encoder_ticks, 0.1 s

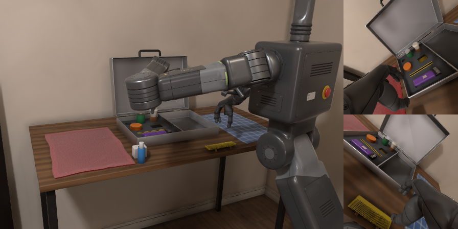R joints 52 23 -83 132 19 -115 97, 320 -43 108, 0 0 -100, 99 -16 0, 60, tips 15 10 125, 24 87 126, 6 84 125, -10 40 66, -21 39 59. L joints 65 62 -67 114 54 -66 44, 485 260 181, 1 0 -100, -99 16 -1, 51, tips 15 -14 124, 24 -80 126, 6 -80 125, -10 -40 66, -22 -39 59. Torso joints 357. Base. Camera -552 1003 560, 73 -61 -30, -63 -77 4
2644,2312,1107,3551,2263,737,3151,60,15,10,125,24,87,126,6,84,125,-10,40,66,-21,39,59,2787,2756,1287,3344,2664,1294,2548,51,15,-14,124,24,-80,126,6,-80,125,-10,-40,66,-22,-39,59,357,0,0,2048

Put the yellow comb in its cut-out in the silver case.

2706,2261,995,3525,2307,736,3291,56,15,13,125,24,84,126,6,79,126,-10,40,66,-20,39,60,2774,2863,1301,3411,2724,1330,2503,51,15,-14,125,24,-80,126,6,-80,125,-10,-40,65,-22,-40,59,357,0,0,2048
